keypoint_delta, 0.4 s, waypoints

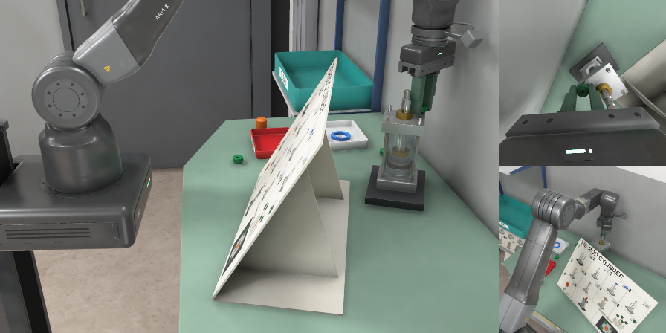R 325 355 989, 0 100 0, -78 0 -63, 22. Base. Camera 531, -1 44 90, 100 2 0

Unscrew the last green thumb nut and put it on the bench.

R500500499517499501483499499 B500500500
